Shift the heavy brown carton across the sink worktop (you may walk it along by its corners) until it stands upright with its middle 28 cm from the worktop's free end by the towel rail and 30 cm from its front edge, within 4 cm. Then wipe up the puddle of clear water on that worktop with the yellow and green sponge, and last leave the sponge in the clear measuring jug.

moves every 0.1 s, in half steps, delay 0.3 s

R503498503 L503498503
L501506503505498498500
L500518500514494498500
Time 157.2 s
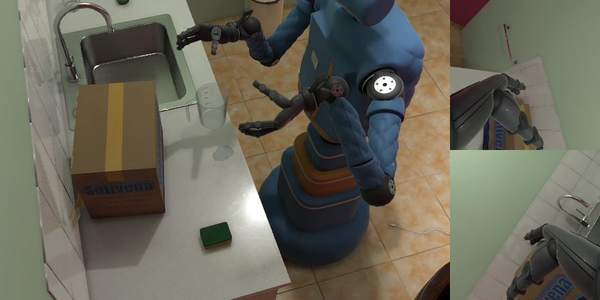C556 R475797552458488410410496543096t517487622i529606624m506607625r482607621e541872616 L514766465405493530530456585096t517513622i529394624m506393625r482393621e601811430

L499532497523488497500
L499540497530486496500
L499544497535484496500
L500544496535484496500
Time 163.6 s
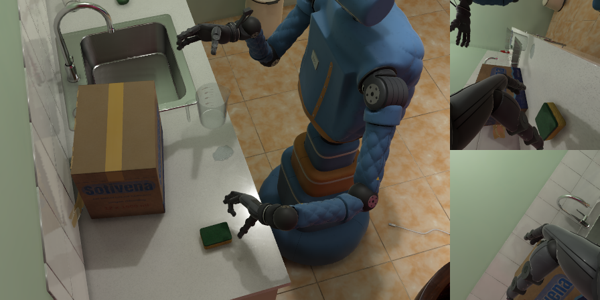C556 R475797552458488410410496543096t517487622i529606624m506607625r482607621e540872616 L505876442437576487529508405096t517513622i529394623m506393625r487459582e605861452

L491514500m500501500
L480532495t500488503i500505502m500506501r500500497
L472546494t500497501i500503501m500504500r500500499
L473550492t500491502i499507502m500507500
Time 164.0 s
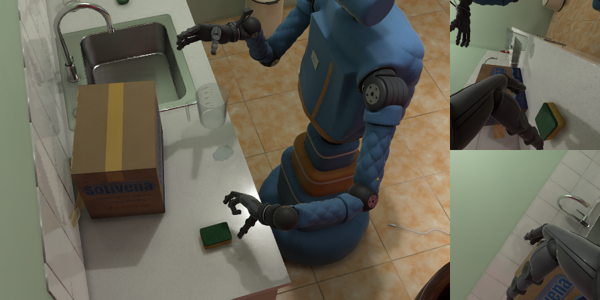C556 R475797552458488410410496543096t517487622i529606624m506607625r482607621e540872616 L505876441437576487529508405096t517512622i529395624m506394625r487460568e605861452

L478546494t500502499i500501500m500500499r500500501
L487540499i500499500m500499500
L494536499t500504499
L497534501
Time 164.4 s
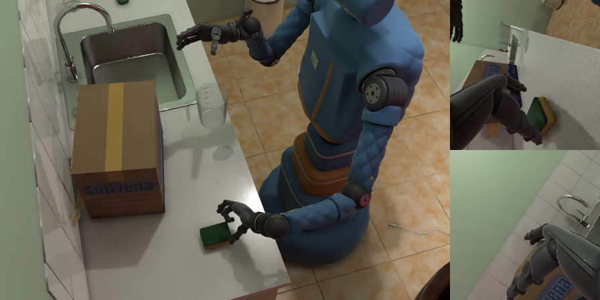C556 R475797552458488410410497543096t517487622i529606624m506607625r482607621e540872616 L499887439437576487529508405088t517505624i528400625m506400625r487460566e600862454

L499522502
hold
hold
hold
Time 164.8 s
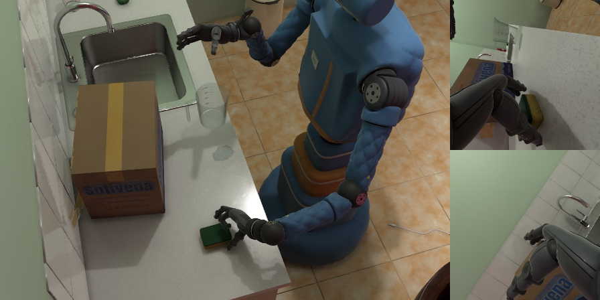C556 R475797552458488410410496543096t517487622i529606624m506607625r482607621e540872616 L497895439437576487529508405094t517508623i529398625m506398625r487460567e597863456

L501496503t500496501i500496499m500504500
Lt499484501i500500499m500515500
Lt498473502i499515503
Lt499474501m500512501
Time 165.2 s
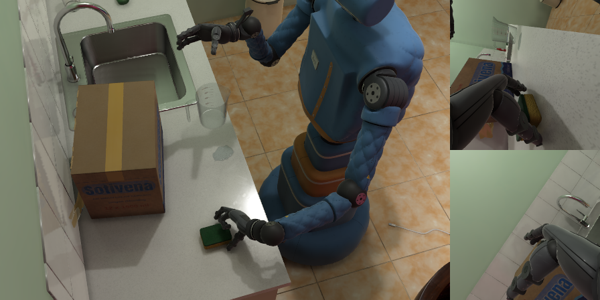C556 R475797552458488410410496543096t517487622i529606624m506607625r482607621e540872616 L497896439437576487529508405094t517508623i529398625m506398625r487460567e597863457

Lt501478499i499513502m500510501
Lm500510501
Li500501500m500511500
Lm500511500
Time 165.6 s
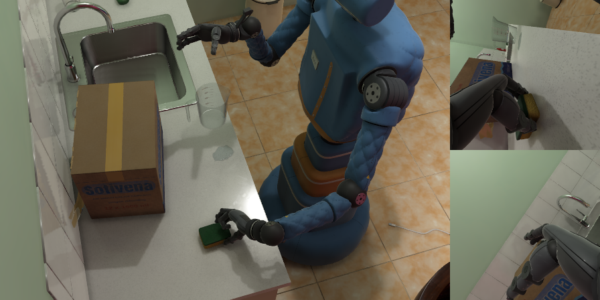C556 R475797552458488410410496543096t517487622i529606624m506607625r482607621e540872616 L497896439437576487529508405059t515487625i527412628m506412625r487460567e597863457

Lt501492499m500511499
Lm500512499
Lm500512498
Lm500511498
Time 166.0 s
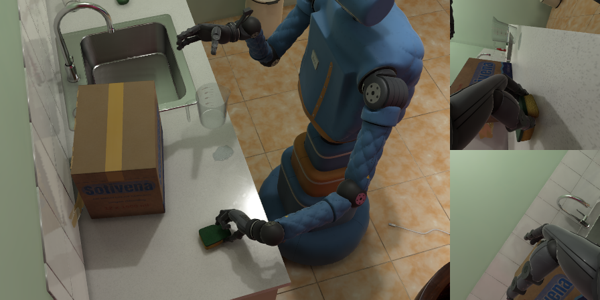C556 R475797552458488410410496543096t517487622i529606624m506607625r482607621e540872616 L497896439437576487529508405044t516480625i527417629m506421626r487460567e597863457

hold
hold
L503470503e494496499
L504442511500502500500e496494494
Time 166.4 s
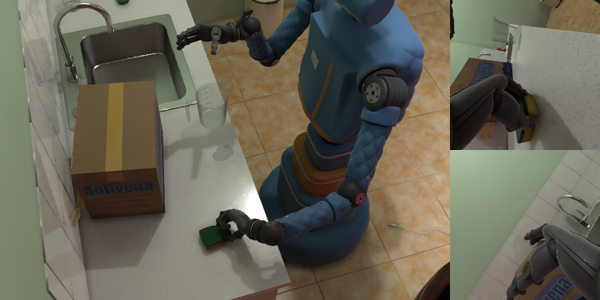C556 R475797552458488410410496543096t517487622i529606624m506607625r482607621e540872616 L497896439437576487529508405041t516480625i527417629m506427626r487460567e597863457

L507438538500508500500
L513454568500514500500
L516476589500520500500
L519494597500522500500
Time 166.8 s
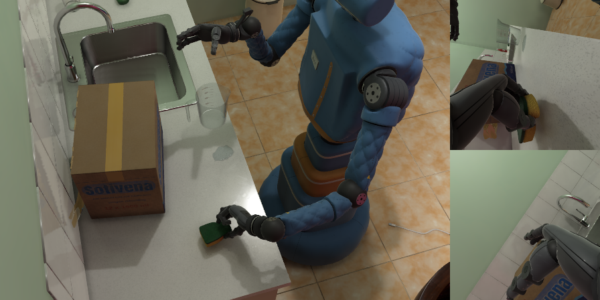C556 R475797552458488410410496543096t517487622i529606624m506607625r482607621e541872616 L497888440437576488528508404040t516480625i527417629m506428626r487460567e597862456

L519504601500524500500
L519504601500524500500e504522526
L519504601500524500500e500520529
L518504601502524501500e499518526
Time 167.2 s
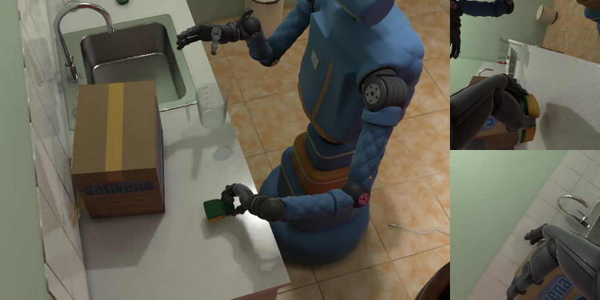C556 R475797552458488410410496543096t517487622i529606624m506607625r482607621e540872616 L500885460436577497514507401040t516480625i527417629m506428626r487460567e601865458

L517504596502522501500e495516524
L518508590500520500500e495516524
L515518573500516500500i500499500
L510528551500512500500
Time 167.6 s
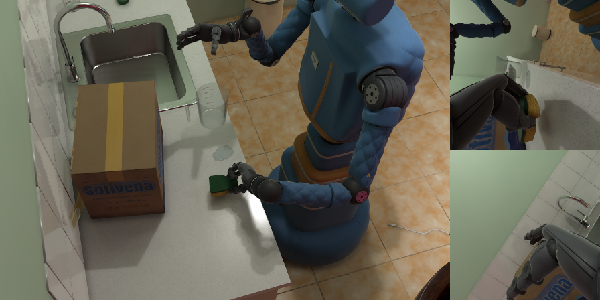C556 R475797552458488410410496543096t517487622i529606624m506607625r482607621e541872616 L504886479436576507498507400040t516480625i527417629m506428626r487460567e602869463

L505536527500508500500
L503538508i500501500
L504524502
Li500502500
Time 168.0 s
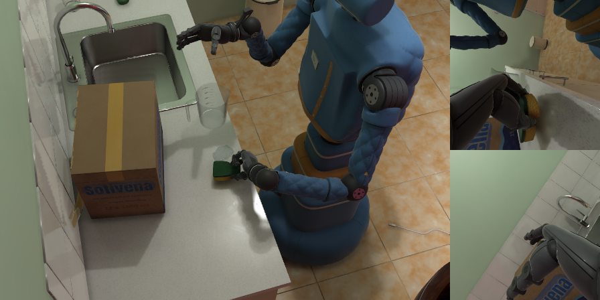C556 R475797552458488410410497543096t517487622i529606624m506607625r482607621e541872616 L506891496437576515485507401041t516479625i527416629m506428626r487460567e602873468

Li500504500
hold
Lt500504499i501493499m500492499
Lt500520499i501486498m500490500
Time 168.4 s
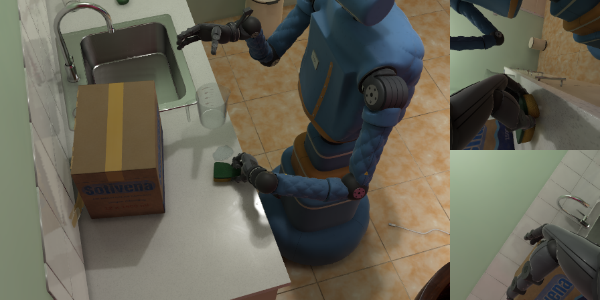C556 R475797552458488410410496543096t517487622i529606624m506607625r482607621e540872616 L507896496437576516484507402040t516480625i527417628m506428626r487460567e603874469

Lt501522500i501485498m500486502
Li501486497m500486501
Lt501512499m500487500
Lt500508498m500489498
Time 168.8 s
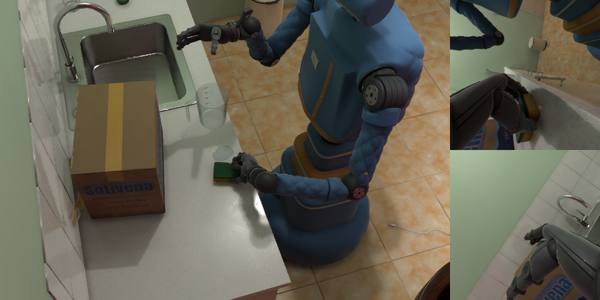C556 R475797552458488410410497543096t517487622i529606624m506607625r482607621e540872616 L507896496438577516484507402061t516491625i528409627m506419626r487460567e603874469

Lm500489498
Lm500491498
hold
hold
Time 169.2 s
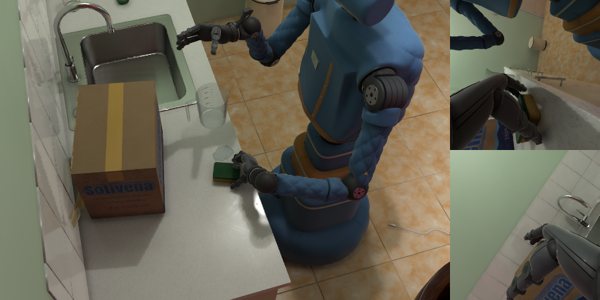C556 R475797552458488410410496543096t517487622i529606624m506607625r482607621e540872616 L507896496438577516484507402089t517507624i529399625m506404626r487460567e603874469

Rt517509501
Rt517517503
Rt518533503
Rt516532499
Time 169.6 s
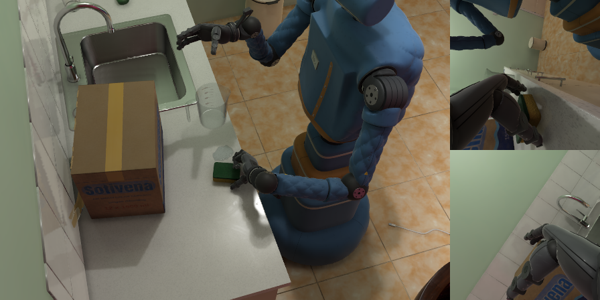C556 R475797552458488410410496543096t517487622i529606624m506607625r482607621e540872616 L507896496438577516484507402095t517509623i529398625m506397625r487460567e603874469

Rt514532496
Rt512530492
Rt510522493
Rt510513494
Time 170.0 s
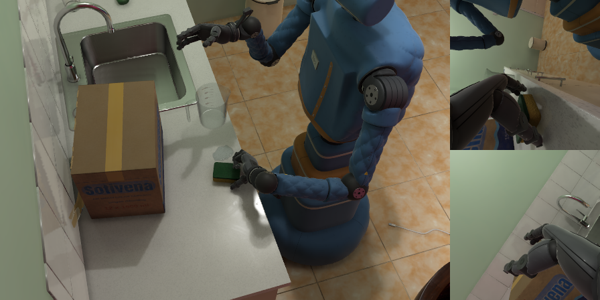C556 R475797552458488410410497543070t541520625i529606624m506607625r482607621e540872616 L507896496438577516484507402095t517509623i529398625m506397625r487460567e603874469

Rt510506495
Rt510503495
Rt510502495
Rt510502495
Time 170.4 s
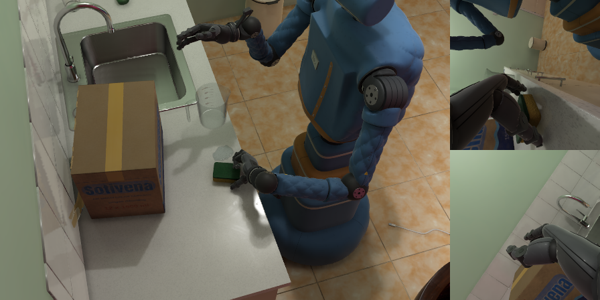C556 R475797552458488410410497543045t555545617i529606624m506607625r482607621e540872616 L507896496438577516484507402095t517509623i529398625m506397625r487460567e603874469

Rt510502494
Rt509502494
R503496503t509502493
R505494504t509502493
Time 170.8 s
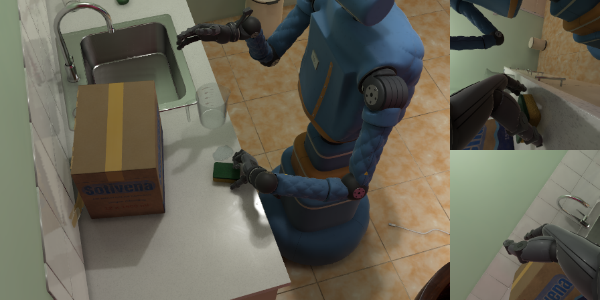C556 R475797552458488410410497543042t567548610i529606624m506607625r482607621e540872616 L507896496438577516484507402095t517509623i529398625m506397625r487460567e603874469

Rt509503493
Rt508503493
Rt508504492
Rt507504492
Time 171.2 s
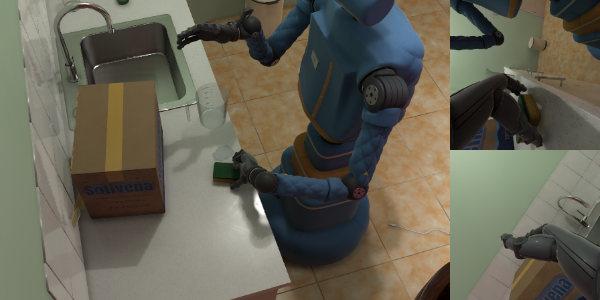C556 R475797553458488410410496543039t579551602i529606624m506607625r482607621e540872616 L507896496438577516484507402095t517509623i529398625m506397625r487460567e603874469

R488508501501498498500t507504491e490496517 L501482503
R465526499502496490500t506504491e470486546 L501452503
R442544502503496484500t506504491e453474569 L496434498494506504500
R425554505505496480500t505504491e453468569 L486432492483514512500
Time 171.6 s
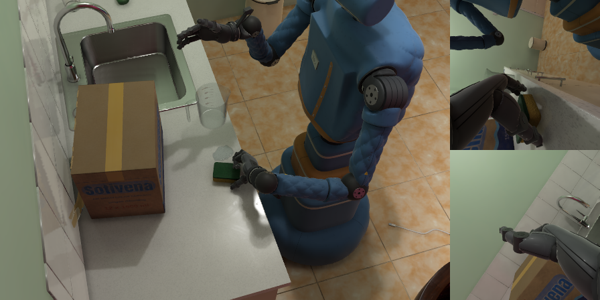C556 R475797553458488410410497542035t589555592i529606624m506607625r482607621e540872616 L507896496438577516484507402095t517509623i529398625m506397625r487460567e603874469

R419558504508494477500t505504491e463470547 L480444486479520517500
R417558504508492477500t504505490e470474526 L479462484478522519500
R418558502506492477500t504505490e473474516 L479476484478524519500
R418558502506494477500t503505491e471470511 L479478484478524519500
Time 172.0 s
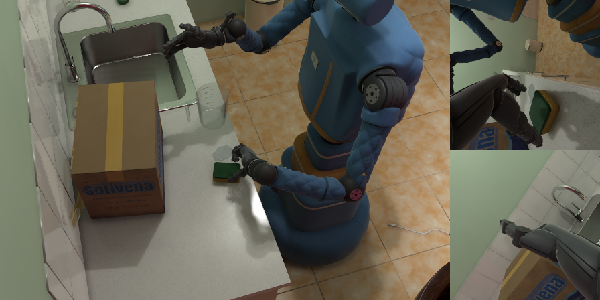C556 R461807552460496408408507539030t596560581i529606624m506607625r482607621e532867628 L504883495434574514478498403095t517509623i529398625m506397625r487460567e599870466

R418558502506494477500 L477478483478522519500
R420560503508494477500 L477480483476522518500
R421560499507494479500 L480478482476522520500
R424562494507494479500t500500499 L480478482477522520500
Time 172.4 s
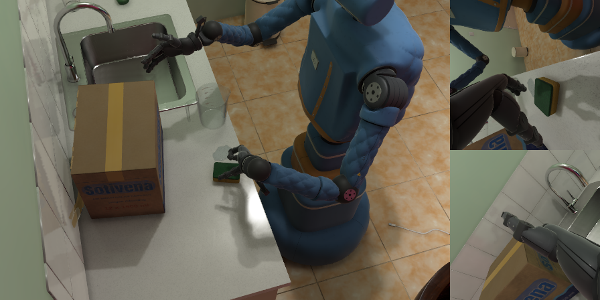C556 R442821552466508406409521535024t601566569i529606623m506607625r482607621e526861633 L499877491427567515462479410095t517509623i529398625m506397625r487460567e592865462

R444558483506496483500 L479478484478522519500
R470548473504498491500 L477478483476522518500
R492534474 L478478481476522518500
R501512487 L480480482478522519500
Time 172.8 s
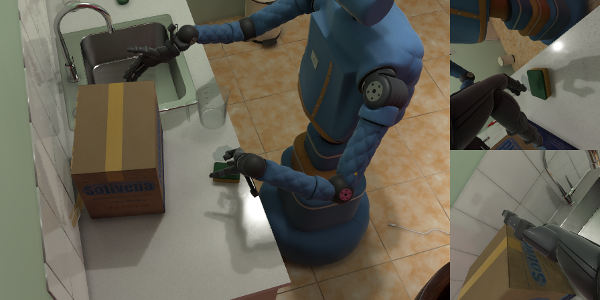C556 R425835551472517405412534532023t601567567i529606623m506607625r482607621e519853631 L493873487420558517453458423095t517509623i529398625m506397625r487460567e588860459

R505500498500500500500 L479478484478522519500
L477478483477522520500
L477478483476522520500
L478480481476522518500
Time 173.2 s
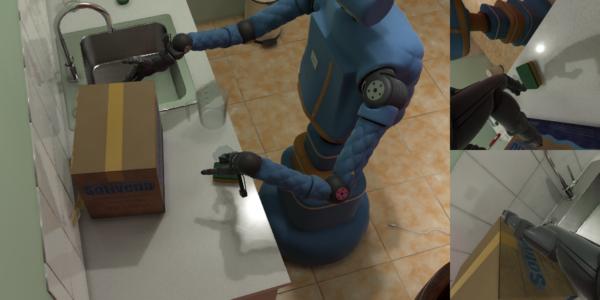C556 R423842547474519405412536532023t601567567i529606623m506607625r482607621e518852626 L488869483416550521448439440095t517509623i529398625m506397625r487460567e584855456

L478478481478522519500
L477478483478522519500
L477478483478522519500
L477478483478522519500
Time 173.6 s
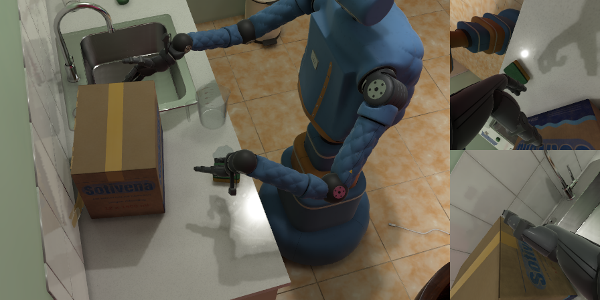C556 R423842547474519405412536532023t601567567i529606623m506607625r482607621e518852626 L482864479414543528449423462095t517509623i529398625m506397625r487460567e581851454

L478478481476522520500
L478478481476522520500
L477476483478522519500
L477478483478522519500
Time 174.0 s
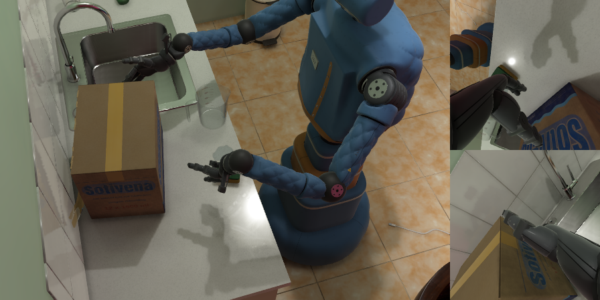C556 R423842547474519405412536532023t601567567i529606623m506607625r482607621e518852626 L477860475414536536456411484095t517509623i529398625m506397625r487460567e578847453

L476478480476522518500e485488504
L476478480478522519500
L477476483477522520500
L477478483476520520500
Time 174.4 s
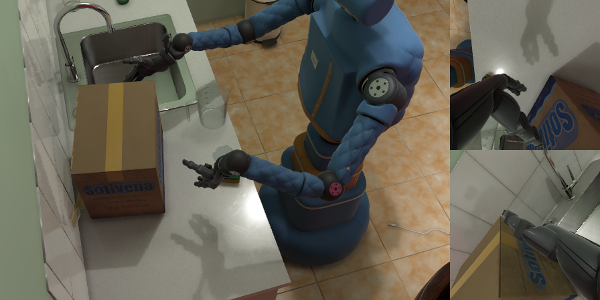C556 R423842547474519405412536532023t601567567i529606623m506607625r482607621e518852626 L471856471416531545469405507095t517509623i529398625m506397625r487460567e576843452

L477476483478520519500
L475476482478522519500
L475476482476522520500
L477478483476522520500
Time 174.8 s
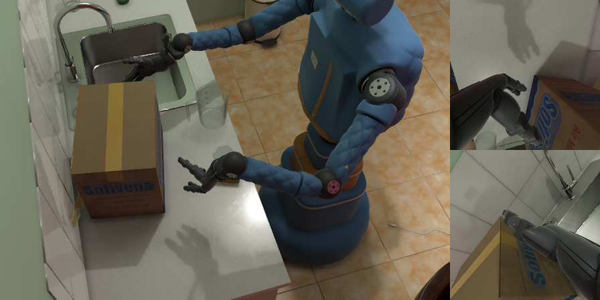C556 R423842547474519405412536532023t601567567i529606623m506607625r482607621e518852626 L466851466420528553485405527095t517509623i529398625m506397625r487460567e574840452

L477476483478522519500
L477476483478522519500
L474476484478522519500
L474476484476522518500
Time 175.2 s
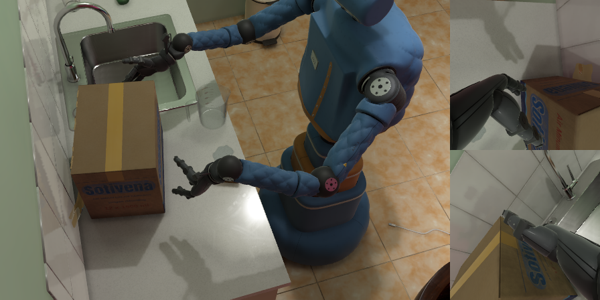C556 R423842547474519405412536532023t601567567i529606623m506607625r482607621e518852626 L460847462426527562504411545095t517509623i529398625m506397625r487460567e572836451

L477474483476522520500
L477476483477522520500
L477478483478522519500
L477474483478522519500
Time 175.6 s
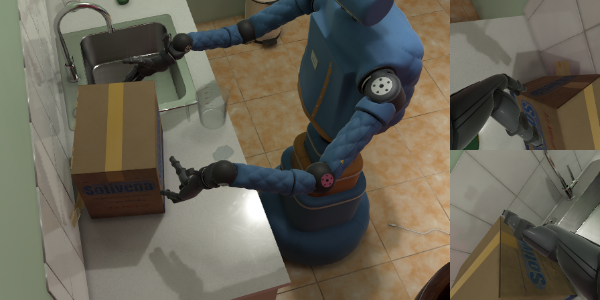C556 R423842547474519405412536532023t601567567i529606623m506607625r482607621e518852626 L454842458434529569525421557095t517509623i529398625m506397625r487460567e568832452

L476478485476522520500
L477484492476520518500
L480496504482516516500
L486510520489510510500
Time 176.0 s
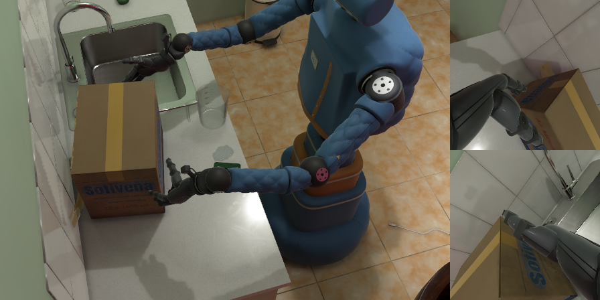C556 R423842547474519405412536532023t601567567i529606623m506607625r482607621e518852626 L449837454442532575546436562095t517509623i529398625m506397625r487460567e563827454

L495518524494504504500
L502508514497502501500
hold
L504494502
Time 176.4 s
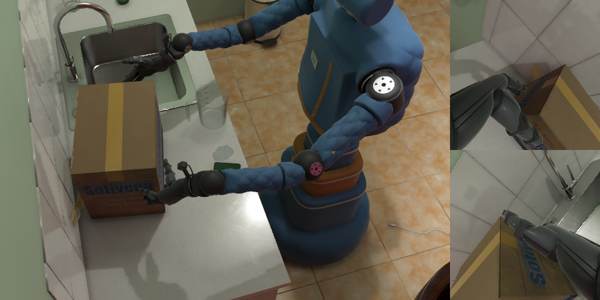C556 R423842547474519405412536532023t601567567i529606623m506607625r482607621e518852626 L445838455447536577557448564095t517509623i529398625m506397625r487460567e559824458

hold
R505498494 L504496511
R510498478 L509496524
R512498470e495492482 L510496531
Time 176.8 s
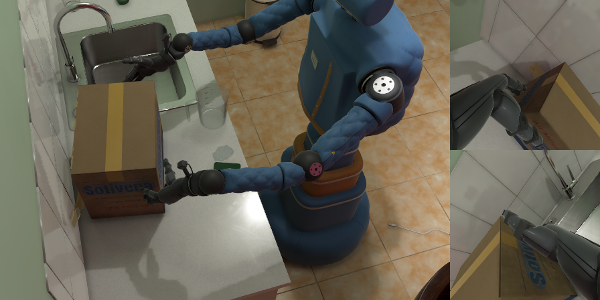C556 R423842547474519405412536532023t601567567i529606623m506607625r482607621e518852626 L445839457448536577558449564095t517509623i529398625m506397625r487460567e559825458

R508496473e492488488 L506496529
R507496481e491486491 L503496523
R504498486e492488494 L501498518
R503498495e493490497 L501498512
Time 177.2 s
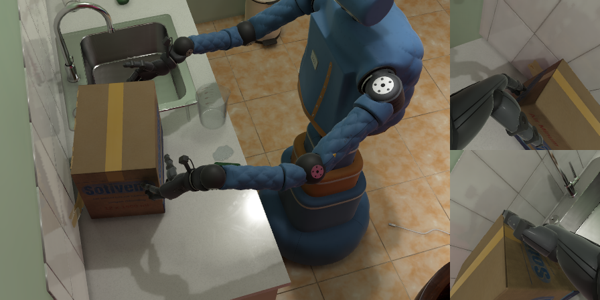C556 R424842543474519405412536532023t601567567i529606623m506607625r482607621e518852624 L445839460447536577558449564095t517509623i529398625m506397625r487460567e561828457

R504498495500500500500e495494496 L503498508i500499499
Ri500499500m500499500 Li500497499m500501500
Rm500498501 Li501494498m500502500
Ri500498501m500497501 Lm500503500
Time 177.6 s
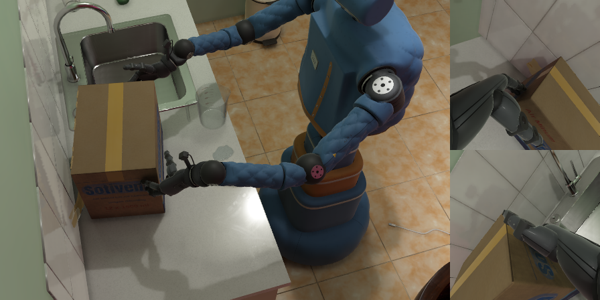C556 R424842540473519406413536532024t601567567i529607623m506608624r482607621e517850624 L445839463447536577558449564096t517509623i529397625m506396624r487460567e561829458

R504496495i499494502m500496501 L501498507
R503496493m500496501 L502496510i500503501m500504501
R505496489i499494502 L503496512i499505502m500504502
R507496485i499494502m500496501 L502496514
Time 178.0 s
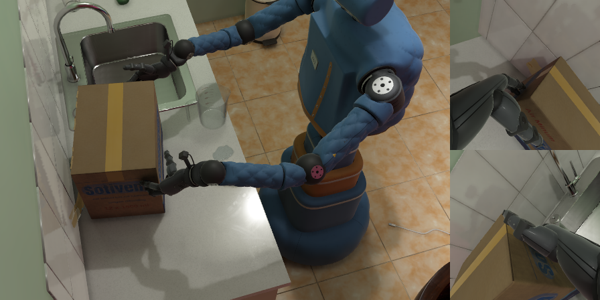C556 R424842540473520406413536533024t601567567i529607623m506608625r482607621e517850624 L445839464447537577558449564096t517509623i529392623m506396624r487460567e561829458

R511496481 L507498510i500505502m500507503
R517496473498494499500 L514498504i499507502m500509502
R525498461 L522498495502500501500i499509503m500511502
R533498451498490499500m500492502 L534498485i499509502m500511500
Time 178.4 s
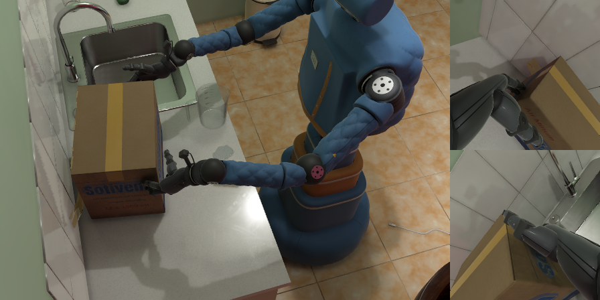C556 R424842540471520406413536534023t601567567i529606624m506608624r482607621e517850623 L445839464447537576557450565096t517509623i529394624m506395625r487460567e561829458

R540498441496488498500i499492503m500487503 L541496477503498499500i499508502m500508500
R545498435496486498500i499492503m500485503 L544498472503496499500i500504501m500503498
R548498430496484498500m500485503 L544498467502496501500i500499500m500498498e530516483
R546498429495482497500 L544498467502498501500i500496499m500494497
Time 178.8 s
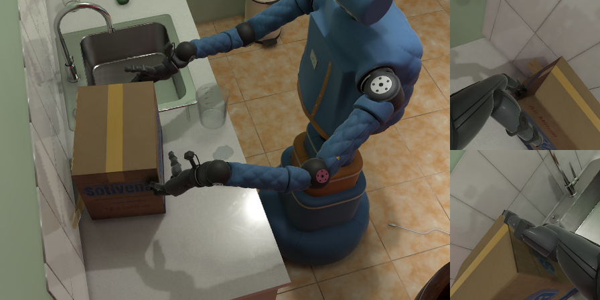C556 R426842537471521407413535535029t601567567i530611621m506614623r482608621e518850621 L450839462446537575557450565091t517509623i528401626m506401626r487460567e565831454

R541500435 L536500475503498499500i501494498m500492498
R535498448495484497500 L526500486i500496498m500492499
R528498458 L516500494i500499500m500498502
Li500503501m500502502
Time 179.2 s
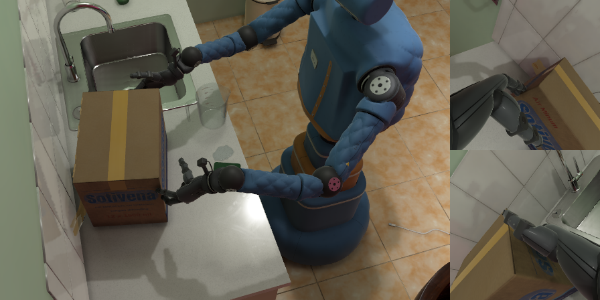C556 R432842530473521406412535533029t601567567i530612621m506614623r482608621e519851617 L458839456443537574554450567096t517509623i529396624m506396623r487460567e573834449

L507500499m500505502
R516498474 Li499508503m500504501
L501500507502502501500
Ri499493503m500487502
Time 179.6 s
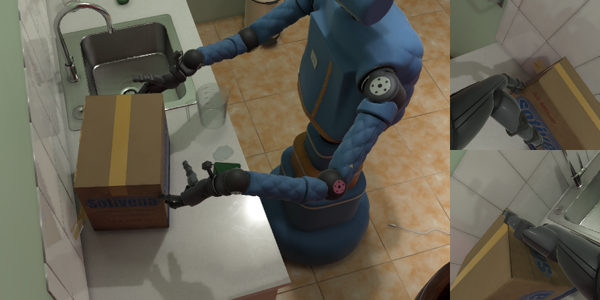C556 R434842527475521405412536531027t601567567i529610622m506612623r482607621e520852615 L461839453442537573554450568096t517509623i530388621m506393624r487460567e576835447

Rm500487502
R516498485i499492503 L502500501
R515498496m500487502 L504500486
R513498506 L505500476502504501500
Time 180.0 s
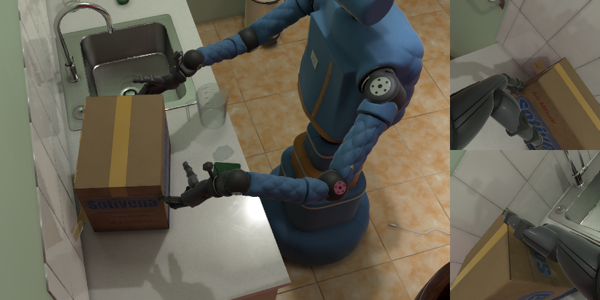C556 R434842526476520405412536530026t601567567i529609622m506611623r482607621e520852615 L461839453442536573553450568096t517509623i530388621m506396625r487460567e577835447

R511496509496498500500i500494502m500491502e498502514 L505498474501506507500
R501496507494504499500i500498501m500496501 L493498477500506513500
R487496500492508498500m500501500 L472506485499508517500
R477496498492512498500i500499500m500495500 L456508491499510522500
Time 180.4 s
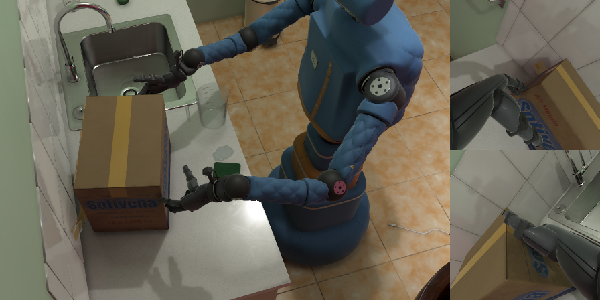C556 R435842527477520405411536529021t601567567i529605624m506604624r482607621e520853617 L461839450443536574555450567096t517509623i529394623m506396625r487460567e576834447

R472496498494514499500m500495500 L452510495498510523500
R479496497494510499500 L464506506498506519500
R493496490 L485500519
R503496484 L499498526499500502500
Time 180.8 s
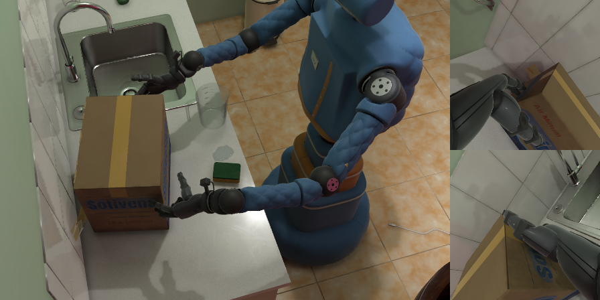C556 R431842527470515406414538534016t601567567i529601625m506599625r482607621e520853615 L454841446444527578566459562096t517509623i529396624m506396625r487460567e571834451

R507496475 L503498523
R505496469 L502498521m500503500
R506498468 L501498522i500503501m500507501
R507498470 L499500522m500511501
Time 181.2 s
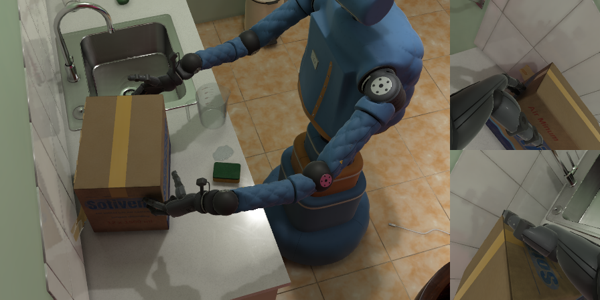C556 R429842527466514407416539537016t601567567i528600625m506599624r482607621e521852612 L450841449443525579570464562096t517509623i529395624m506394624r487460567e567834455

R507498475496494500500 Lm500514502
Lm500514502
R507500479
hold
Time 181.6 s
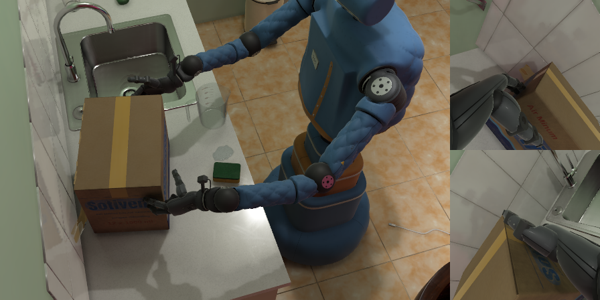C556 R428841525464515408416538539019t601567567i529602624m506603623r482607621e521851609 L450842449442525577568464563096t517509623i529393623m506393623r487460567e568836454

Lm500512502
Lm500511503
R510500483
R510500483m500490502
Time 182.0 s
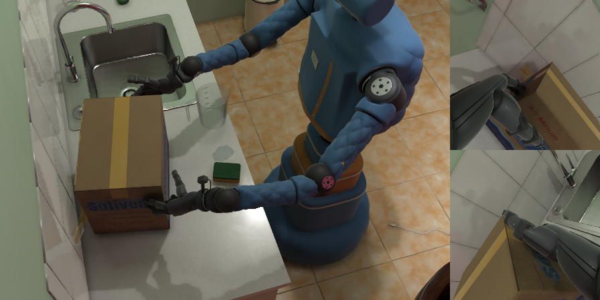C556 R428841524463515408416538540020t601567567i529603624m506605623r482607621e521851608 L450842449441526577568464564096t517509623i529395624m506395624r487460567e568836454

R512500479 L502498525i500503501m500512502
R515500472496490498500 L509498524503506499500
R523500464496488498500 L519498520503504499500m500514502
R532500455495486497500m500489502 L530498512504502500500m500515501
